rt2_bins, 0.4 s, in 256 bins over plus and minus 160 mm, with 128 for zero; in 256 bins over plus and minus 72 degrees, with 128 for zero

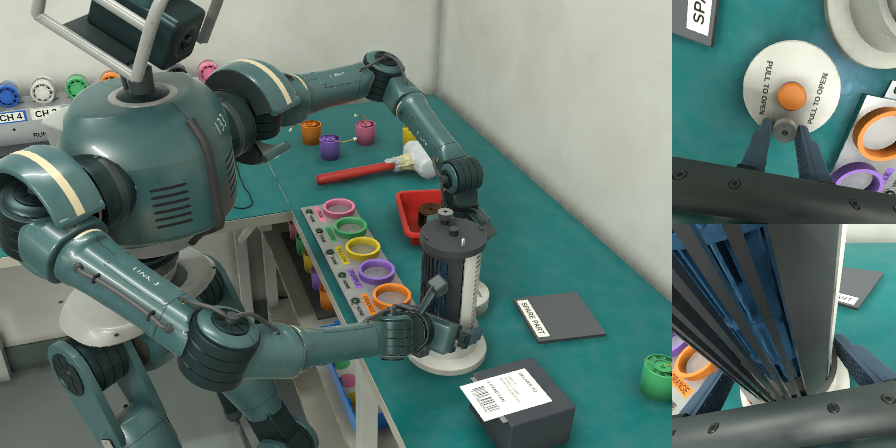R 435 241 62, 0 88 -47, 100 0 0, 107. L 368 408 51, -1 1 -100, -65 -76 0, 27. Base. Camera 867 -685 871, -50 70 -52, 82 57 -2

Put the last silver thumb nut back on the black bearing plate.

0 128 128 128 128 128 128 24 128 128 135 128 128 128 205 128 128 128
